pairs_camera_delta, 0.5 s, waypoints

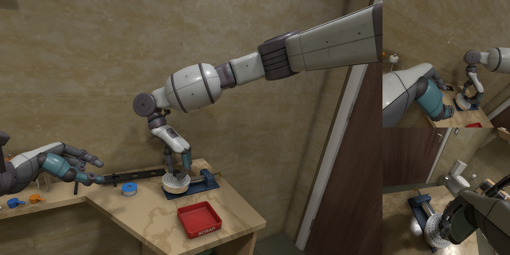R -54 155 711, -6 94 33, 82 24 -52, 23, tips 21 36 153, 34 80 155, 9 80 155. L -238 108 495, 75 38 54, 41 37 -83, 29, tips 21 -24 153, 22 -92 154, 8 -54 93. Base. Camera 476, 6 -94 -33

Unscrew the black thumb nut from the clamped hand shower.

R: position x=+1 y=-1 z=+1 rotation rx=-3.5 ry=+53.1 rz=+19.2 grip=+9 thumb thumb_x=+0 thumb_y=-5 thumb_z=+0 index index_x=+0 index_y=+4 index_z=+0 middle middle_x=+0 middle_y=+4 middle_z=+0 | L: position x=+0 y=+0 z=+0 grip=+1 thumb thumb_x=+0 thumb_y=+1 thumb_z=+0 index index_x=+0 index_y=+1 index_z=+0 middle middle_x=+0 middle_y=+0 middle_z=+0 | base forward=+0 left=+0 turn_left=+0.0
